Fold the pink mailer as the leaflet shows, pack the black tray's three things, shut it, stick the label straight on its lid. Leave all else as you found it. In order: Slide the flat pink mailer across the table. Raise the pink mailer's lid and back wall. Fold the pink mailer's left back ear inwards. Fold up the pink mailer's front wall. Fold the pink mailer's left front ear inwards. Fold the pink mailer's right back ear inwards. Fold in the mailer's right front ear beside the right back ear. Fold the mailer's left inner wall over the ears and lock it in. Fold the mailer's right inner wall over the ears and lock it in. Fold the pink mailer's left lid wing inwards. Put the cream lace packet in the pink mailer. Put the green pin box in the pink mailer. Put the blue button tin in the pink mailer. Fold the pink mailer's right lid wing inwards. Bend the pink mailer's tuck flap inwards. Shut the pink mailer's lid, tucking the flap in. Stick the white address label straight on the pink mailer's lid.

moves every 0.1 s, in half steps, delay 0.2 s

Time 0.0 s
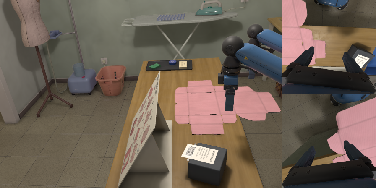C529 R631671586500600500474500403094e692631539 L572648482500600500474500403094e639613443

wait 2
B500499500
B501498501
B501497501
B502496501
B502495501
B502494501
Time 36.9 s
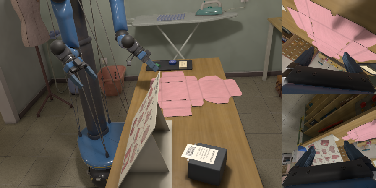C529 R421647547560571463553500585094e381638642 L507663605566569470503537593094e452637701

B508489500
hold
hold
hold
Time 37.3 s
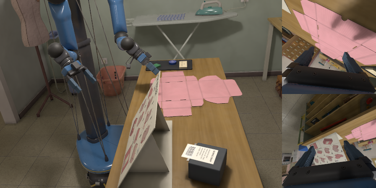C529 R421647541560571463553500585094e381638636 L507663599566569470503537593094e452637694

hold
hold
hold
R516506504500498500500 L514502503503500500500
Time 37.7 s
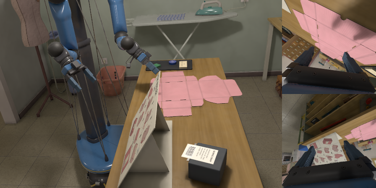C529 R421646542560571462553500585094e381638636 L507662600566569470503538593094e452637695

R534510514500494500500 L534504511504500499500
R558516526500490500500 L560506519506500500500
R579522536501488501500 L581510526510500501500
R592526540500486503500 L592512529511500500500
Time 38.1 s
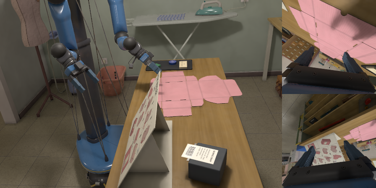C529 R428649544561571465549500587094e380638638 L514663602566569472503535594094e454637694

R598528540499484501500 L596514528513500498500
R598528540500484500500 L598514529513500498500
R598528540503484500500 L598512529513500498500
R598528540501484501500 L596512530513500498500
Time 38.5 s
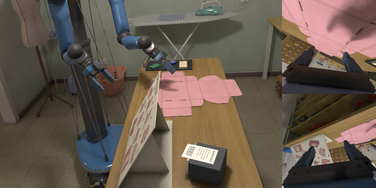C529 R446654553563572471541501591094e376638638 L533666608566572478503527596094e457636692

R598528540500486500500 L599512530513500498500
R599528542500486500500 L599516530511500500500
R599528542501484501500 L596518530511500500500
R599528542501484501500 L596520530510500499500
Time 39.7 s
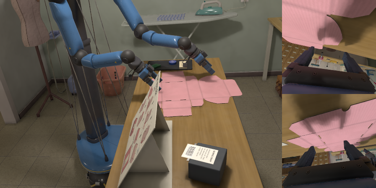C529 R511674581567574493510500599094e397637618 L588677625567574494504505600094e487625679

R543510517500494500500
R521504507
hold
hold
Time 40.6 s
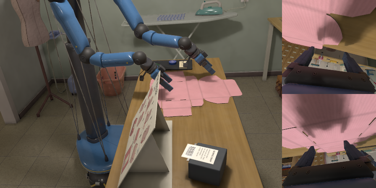C529 R524677586567574497504500600094e409634616 L588677625567574493504505600094e487624679

hold
R499506501 L500504500
R499514501 L500510500
R500524500 L500518497
R501532501 L500524497
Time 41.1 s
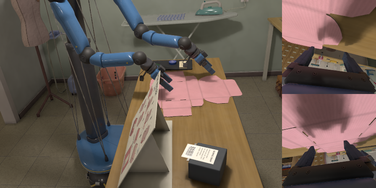C529 R523678586567574497504500600094e409634616 L588678626567574493504505600094e487624679

R501538501 L500526497
R499538501 L499526499
R499536501 L499520499
R499534501 L499512499
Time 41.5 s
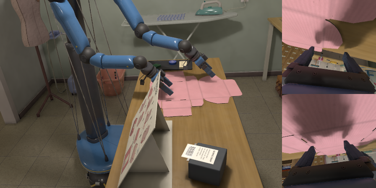C529 R524686587567574497504500600094e410634616 L588683625567574493504505600094e488623678

R497534503 L501504499
R496538501
R496540501 L506506497
hold
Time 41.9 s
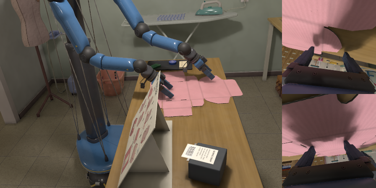C529 R524688587570572497504500600094e410633615 L588684625567574493504506600094e489623678

hold
hold
hold
hold
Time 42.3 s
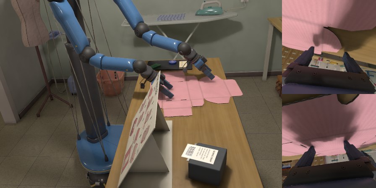C529 R524688587570572497504500600094e410633615 L588685625567574493504506600094e489623678

L507506496
L510508496
L511508494
hold
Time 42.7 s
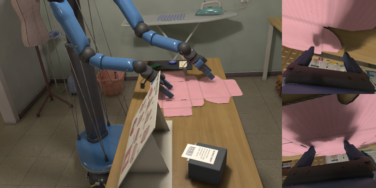C529 R524688587570572497504500600094e410633615 L588685625567574493504506600094e489622677

hold
hold
R496542501 L504508496
R496544501 L504512496
R496548501 L506516497
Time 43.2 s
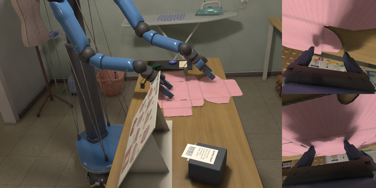C529 R524688587570571497504500600094e410633615 L588685625567574493504506600094e490622677

R496550501 L506520497
R496552501 L507518496
R496554501 L507516493
hold
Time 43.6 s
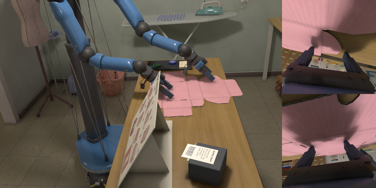C529 R524688587570571497504500600094e410633615 L588688625567574493504506600094e491621676

L507512487
L506512480
L505512472500502503500
L507512470
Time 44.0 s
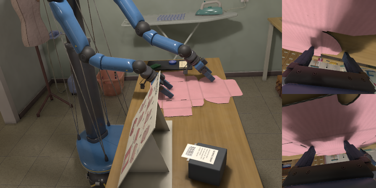C529 R524688587571571497504500600094e410633615 L588688624567574494503505600094e491620675

L507510467
L507510473
L505510475
L503506477
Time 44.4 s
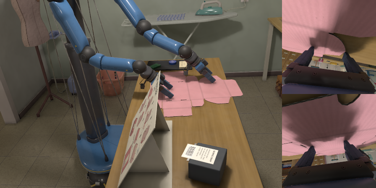C529 R524688586571571497505500600094e410633615 L588688621567574495504503600094e493618672

L501502482493500501500
L500494483492500503500
L498486484489500503500
L498480482486500503500
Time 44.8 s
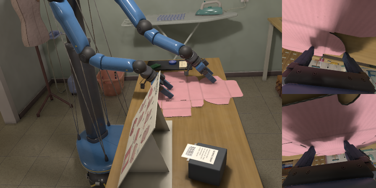C529 R524688586570571496506500600094e410633615 L589687620567574493504505600094e493617672

L498478482482500504500
L500474480473500504500
L498474482468498504500
L500482492462498505500
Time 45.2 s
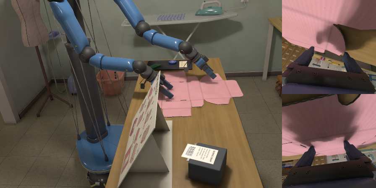C529 R524688586570571496506500600094e410633615 L589680619567572483505518598094e490622677

L499494504460500506500
L502508518458500506500
L503516525456500505500
L503520525456500505500
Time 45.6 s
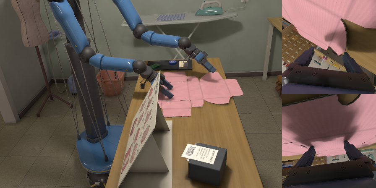C529 R524688586571571496506500600094e410633615 L588677621565566463504545589094e485628686

L503520517458502506500
L499514504458506509500
L491504492459508510500
L486498480460510512500
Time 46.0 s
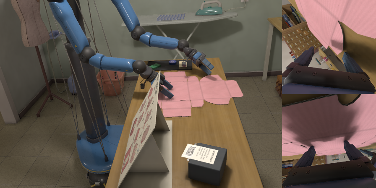C529 R524688586571571496506500600094e410633615 L587679625562553442504572569094e482631694

L480498472463512512500
L479498468468510510500
L480500466475510509500
L486504472482508507500
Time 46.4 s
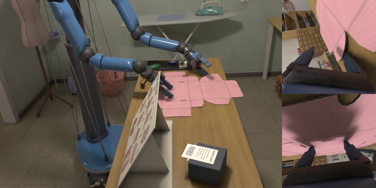C529 R524688586571571496506500600094e410633615 L582677622554538425502588547094e481632696

L493504479487506504500
hold
hold
hold
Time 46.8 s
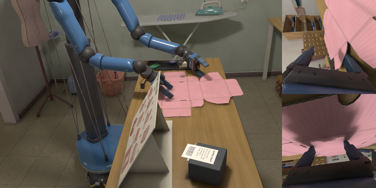C529 R524688586571571496506500600094e410633615 L579677618550532419502593538094e481631696

L504500490499502496500
L503496486499504490500
R496552507 L503488483500508483500
R496550507 L500484483500514477460
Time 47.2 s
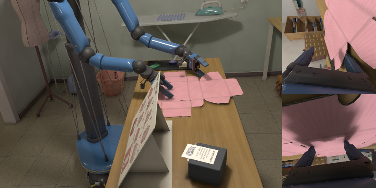C529 R524688586571571495507500600094e410633615 L578676618550530419506592538094e481632696

L497484486500524475460
R494548509 L494486492501532476460
L493486496504534476500
L493488499505536475500
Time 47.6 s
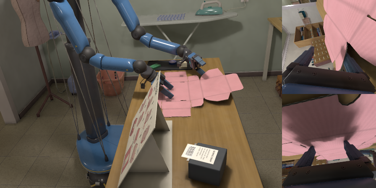C529 R524688586570571495508500600094e410633615 L576673617543523413525590536094e482631696

L491488497507536476460
L489486497508534474460
R493548510 L489486497511532472460
L489486497513530473463
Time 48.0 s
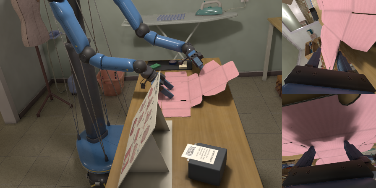C529 R525688586570571494509500600094e410633615 L573669618520523405553579530037e490628697

L489486497513530473500
L487486496510528470500
L480484497507524470500
L476482499504522470500
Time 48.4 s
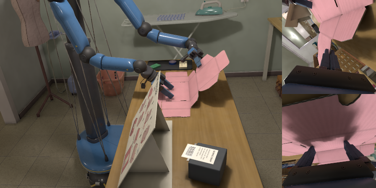C529 R525688585570571493510500600094e410633616 L569667619507529404574563524006e492627697

L473478499504520470500
L473480499504518467500
L470484499504520467500
L470488499505522469500
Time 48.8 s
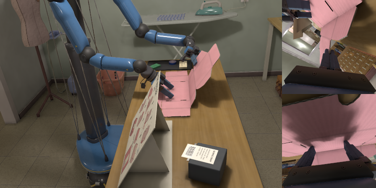C529 R525687585571570494509499600094e410633615 L563663620505528404589542517006e486630699

L469490497504522470500
L467492496503524472500
L465494496503524472500
L466496495504524470500
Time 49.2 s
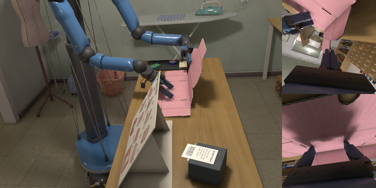C529 R525687585571571495509498600094e410633615 L555661621500525403598520505006e481632700

L466498495504524470500
L466502495505524472500
L465506493507524473500
L465508490507524473500
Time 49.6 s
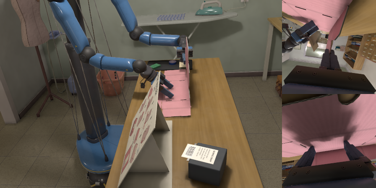C529 R524687586571571497507497600094e410633615 L548660623492523403599496491006e478634701

L465510490510524473500
L466512489510524473500
R497556509494496511500 L466516489508524474500
L466516486510524476500
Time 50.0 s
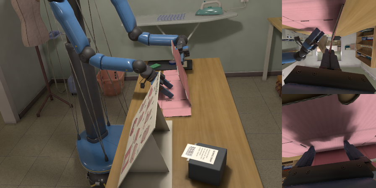C529 R524687586570571499505497600094e410633615 L540662624482529406593474475006e476634702

L466516486508522477500
L470516485508520480500
L474514483506516486500
L480508483503512494500
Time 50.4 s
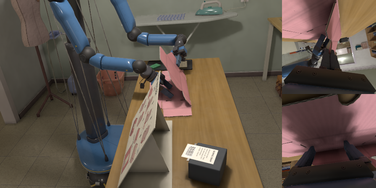C529 R524688586570572499503498600094e410633615 L534666624476539411581458460006e474635702

L486504480500508500500
hold
hold
L500492480497500514500
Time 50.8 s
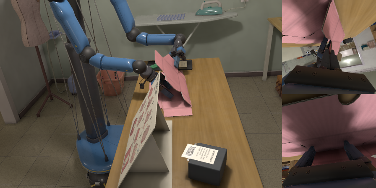C529 R523688586569572499502499600094e410633615 L533667625475543413577454455006e473635702

L511486480496494524500
L528480477496488535500
L541474476495484545500
L552474476498480551500
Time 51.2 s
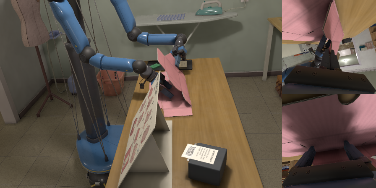C529 R524688586569572500502498600094e410633614 L536665624474538411584464460006e476634701

L555484476502480552540
L552488478505484547540
L545490480507488538540
L537496486512490528540
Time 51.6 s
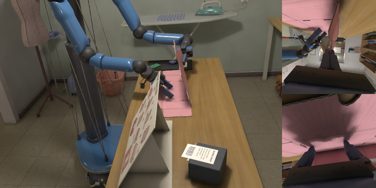C529 R524687586570572498505498600094e410633615 L547661622474526407596495472010e487629699

R504502496503500500500 L492510503499504490540
L483510506493506482531
R506504497 L494506503497502494500
hold
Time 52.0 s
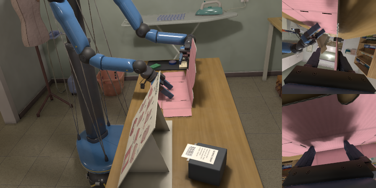C529 R525688585570571497505499600094e410634615 L548661622474526407596497473068e488629699

R497504503
R497506503 L500500500501498501500
R499510501 L506500500503498506500
R499516501 L514498500509496511500
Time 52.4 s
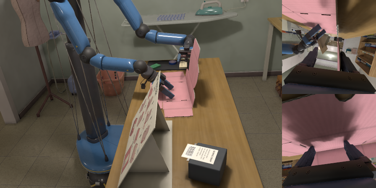C529 R525688585570571497505499600094e410633615 L548661622475526407596498473070e488629699

R499526501 L521498501513492518500
R499534501 L527498510519488521500
R497540503 L529500531527486518500
R496544501 L527504549535486510500
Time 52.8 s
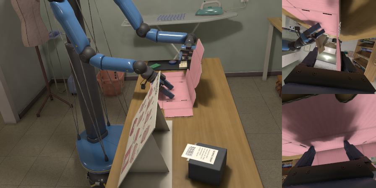C529 R525688585572570496505500600094e410633615 L551660623476531408597512479070e490628698

L525510561542486497500
R490544504504498510500 L523516556544482484460
L521522532537476471460
L520528508528474463460
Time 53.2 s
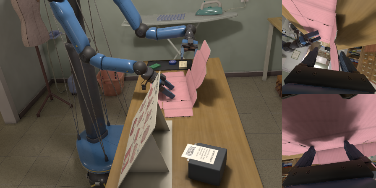C529 R526688585573569496505500600094e411633615 L556660635485554417598516493070e488629701

L520530494525474457500
L523530491525472457460
L523528491522472457460
L520524491518478462500
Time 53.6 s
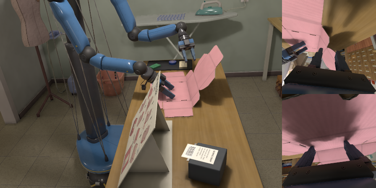C529 R526688585573569497505500600094e411633614 L560666638524571434597483516027e472635702

L516516493514484472500
L513510496510490484500
L508508497504494493500
L506506494501498499500
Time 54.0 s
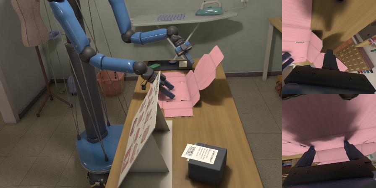C529 R526688585573569497505500600094e411633614 L562669637547570447588460525000e464637703

L504506496
hold
hold
hold
L504506493
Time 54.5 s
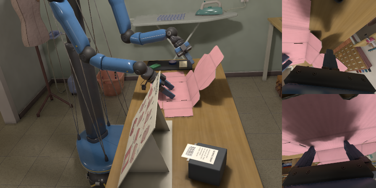C529 R526688585573569497505500600094e411633615 L562669637548570447587459526000e463637703

hold
hold
hold
L513510496
L521518493
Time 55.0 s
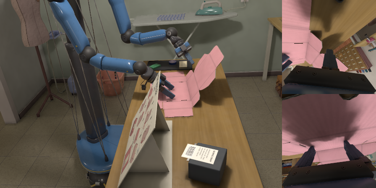C529 R526688585573569497505500600094e411633615 L562670637548570447588459526000e463637703

L521534490500498503500
L513550490
L491550492
L470536493
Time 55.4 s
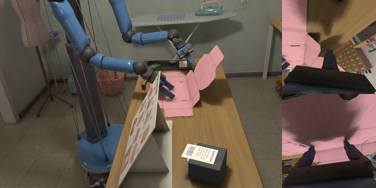C529 R526688585573569497505500600094e411633615 L565676636548570447588460526000e466637702

L450514490
L440496483503500500500
L435498472509502503500
L440500458517502503500
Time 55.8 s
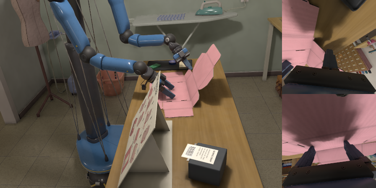C529 R526688585573569497505500600094e411633615 L556677635550569448587458528000e458638705

L457504444525502503500
L477500435528502500500
L491504432528500500500
L505510432528500500500
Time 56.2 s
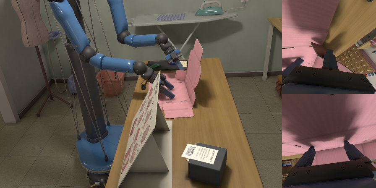C529 R526688585573569497505500600094e411633615 L546676626549576457587456521000e456638704

L518518436527500501500
L522524443523500500500
L521524459517502500500
L517520474510502501500
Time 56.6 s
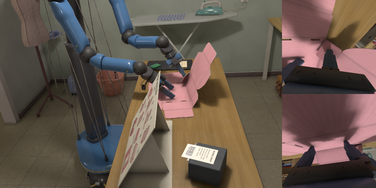C529 R526688585573569497505500600094e411633615 L547679612549583475587452511000e468634687

L507512487506500503500
L499506496503500503500
L487506499500502506500
R490542504 L480506500500502508500
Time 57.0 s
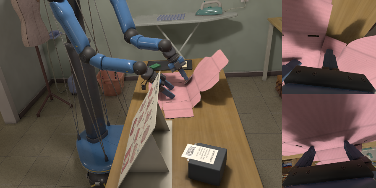C529 R526688585573569497505500600094e411633615 L548681609548585479587452508000e471632683

R490536504503496511500 L479504499503502508500
R493526504500492511500 L477502497503502508500
R494510503496486510500 L476504499501502510500
R493492501492480511500 L475504500501502510500
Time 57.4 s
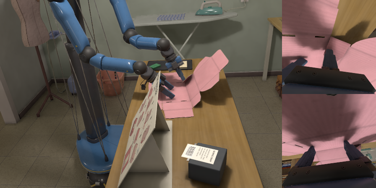C529 R525688585572570498503500600094e411633615 L543681609544587479590456506000e469632684

R487480499487470513500 L477502500503502511500
R482472496483462514500 L482500499503502514540
R472478497480456517500 L489502494503504517540
R467486496480452520500 L496506490506504520540
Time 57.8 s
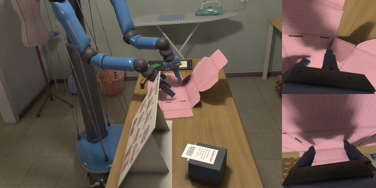C529 R523685585564576506481508598094e412632613 L538682609535592480594465504000e469633684

R466496495479450521500 L501508487507504521540
R469498495479450521500 L503508486507504521540
R470498493479450521500 L503508486506502523540
R470500493478450523500 L501506487504502521540
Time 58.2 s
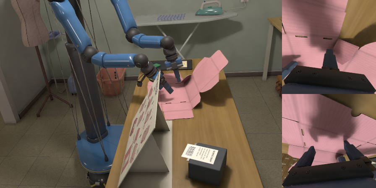C529 R515682584548587514444517581094e415631610 L537683607519597483598480500002e475629678

R469500495478452523500 L501506490506504520528
R469500495479452521500 L500504492506504520500
R470502493479450521500 L500502492503502514500
R470502493479452521500 L500504494503502508500
